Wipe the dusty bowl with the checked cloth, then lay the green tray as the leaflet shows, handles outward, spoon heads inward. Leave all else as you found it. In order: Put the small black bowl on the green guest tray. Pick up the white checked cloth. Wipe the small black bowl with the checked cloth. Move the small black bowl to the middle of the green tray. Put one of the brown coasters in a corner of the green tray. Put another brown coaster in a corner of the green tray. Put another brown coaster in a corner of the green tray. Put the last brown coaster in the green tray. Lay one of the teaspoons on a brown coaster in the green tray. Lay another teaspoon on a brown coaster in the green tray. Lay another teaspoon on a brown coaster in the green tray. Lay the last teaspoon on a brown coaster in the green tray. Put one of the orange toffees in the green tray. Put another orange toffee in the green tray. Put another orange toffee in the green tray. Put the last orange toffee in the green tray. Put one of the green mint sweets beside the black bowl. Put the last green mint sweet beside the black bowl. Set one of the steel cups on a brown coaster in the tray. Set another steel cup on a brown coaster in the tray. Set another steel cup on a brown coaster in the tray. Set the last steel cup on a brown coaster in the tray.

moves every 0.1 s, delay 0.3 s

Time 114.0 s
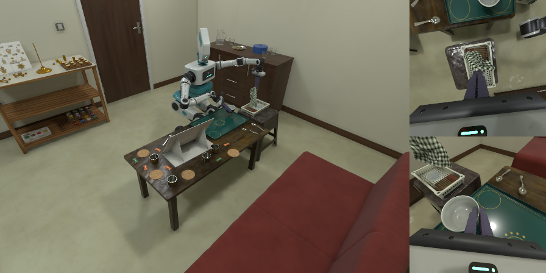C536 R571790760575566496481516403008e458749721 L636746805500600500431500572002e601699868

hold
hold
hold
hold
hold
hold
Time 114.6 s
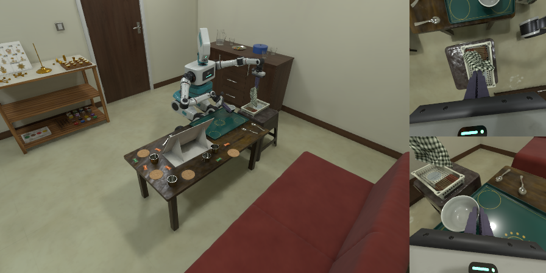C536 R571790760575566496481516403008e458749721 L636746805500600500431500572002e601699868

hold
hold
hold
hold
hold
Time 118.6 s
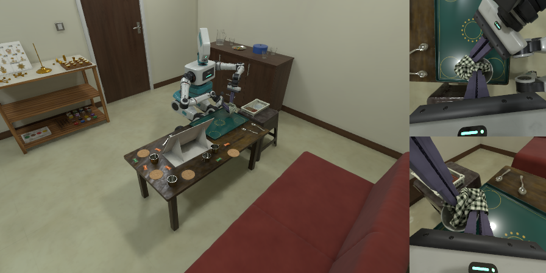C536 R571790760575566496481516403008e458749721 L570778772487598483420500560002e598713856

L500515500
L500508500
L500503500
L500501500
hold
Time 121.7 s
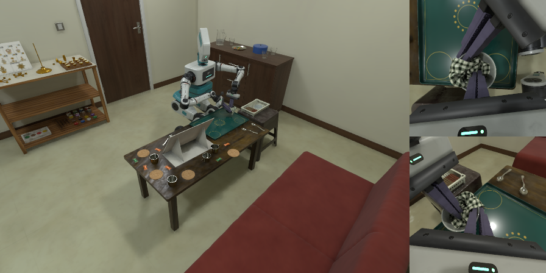C536 R571790761575566496481516403008e458749721 L569795776488598482419501559002e600721859

L508501482
L517499486
L523496492
L523495504
L519497516
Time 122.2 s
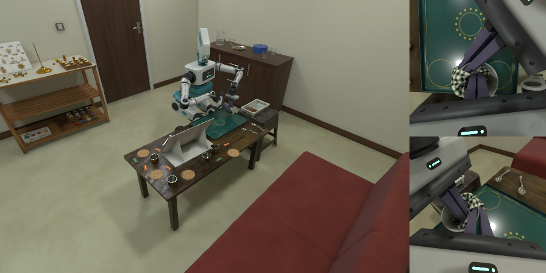C536 R571790759575566495480515403008e458749721 L570794767487598484420499559002e596721851

L508498525
L497499527e510494523
L485499521e505492512
L476499512
L474499497
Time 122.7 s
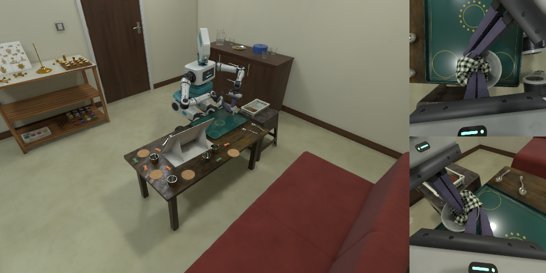C536 R571790760575566496481516403008e458749721 L574792776487598482419500559002e601720860

L477500484
L491504477
L507507476
L518505481
L524500489
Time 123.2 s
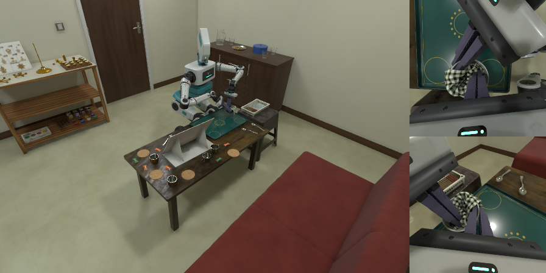C536 R571790760575566496481516403007e458749721 L565793771488598484419499559002e598720853

L529492499
L529486509e509492517
L517488522e512489524
L504494531
L492498529
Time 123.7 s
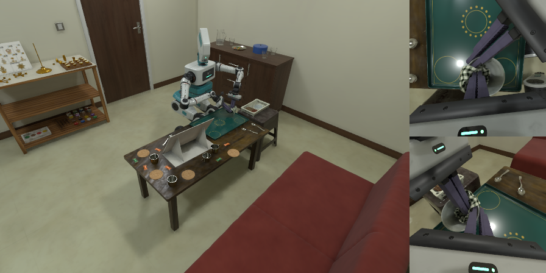C536 R571790759575566495480515403007e458749721 L576791769486598483420499559002e598720854

L481499521
L474500508
L472499497
L476499485
L486501476
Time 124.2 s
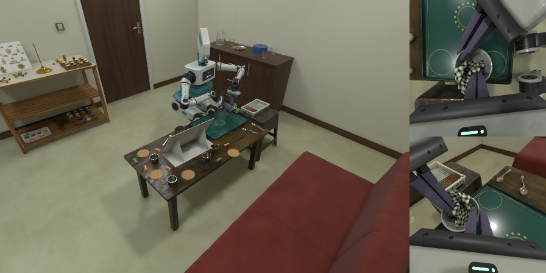C536 R571790761575566497481516403007e458749721 L568789779488598482419501559002e602718862

L502510476
L516518481e494509488
L521514487
L521503491
L526488496
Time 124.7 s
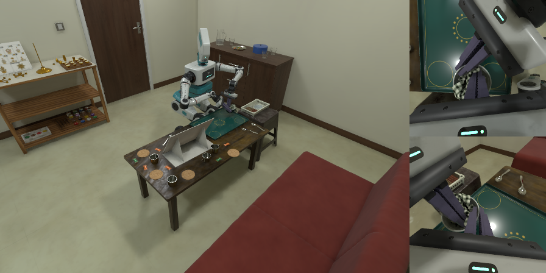C536 R571790759575566495480515403007e458749721 L567794768487598484420499559002e596720851

L528477502
L522481513
L513493525
L503499530e512494527
L493500528
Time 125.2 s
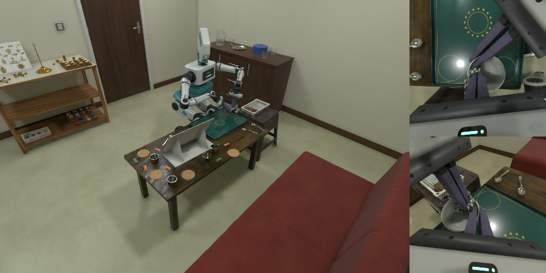C536 R572789759575566495480516403007e458749721 L576788769486598483420499560002e598719854

L482500521
L475501511
L473501499
L475501488
L483503477
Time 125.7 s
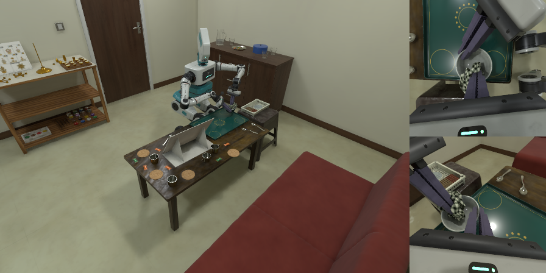C536 R571790760575566496481516403007e458749721 L568788779488598483419500559002e602717863

L493505476
L499502496e498498496
L504498518
L513499524
L522503519
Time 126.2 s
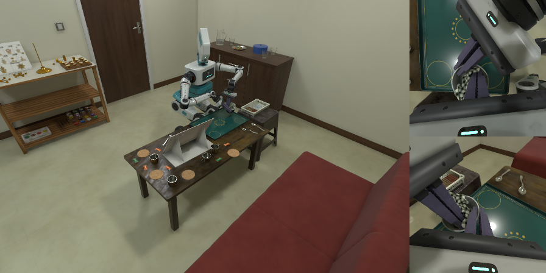C536 R571790760575566496481516403007e458749721 L562789772488598484419500559002e598718853

L526504508
L526503498
L513497490
L498489487
L491479486
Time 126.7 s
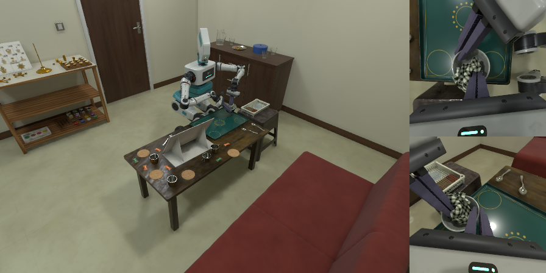C536 R571790760575566496481516403007e458749721 L574790778487598483419499559002e602719863

L492472488e494483489
L495462492e494478491
L497454496e495476496
L499450499e495476498
L499451500e494477497
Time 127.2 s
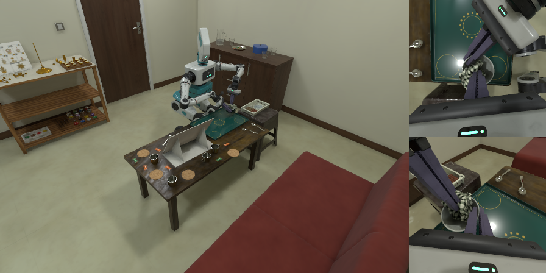C536 R571790760575566496481516403007e458749721 L571777772488598483419500559002e599712856

L499470500e496486498
Le498495498
hold
hold
L502477500
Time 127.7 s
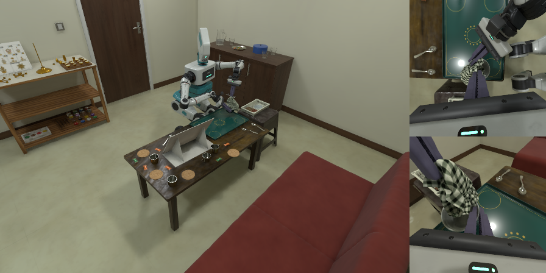C536 R571790760575566496481516403007e458749721 L570758772488598483419500559002e597703856

L505457502
L514458508501501499500
L526471513502503498500
L540484520503504498500e503492513
L550494526504504497500e506496517
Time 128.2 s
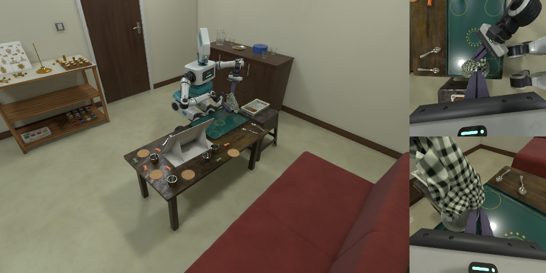C536 R571790760575566496481516403007e458749721 L573744774488598484420500560002e595697856

L555501529505504497500e507500517
L556503530505504496500
L557505530504504496500
L556506529504504496500
L554507528504504496500
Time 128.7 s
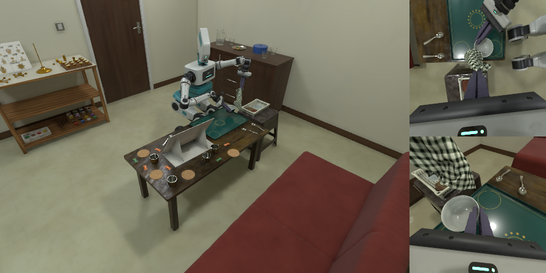C536 R571790760575566496481516403007e458749721 L601741787492599491425499566002e598696864

L551508526504504495500e502501505
L544508523503503496500e501499504
L535506518502502497500
L524504511502502497500
L513503506
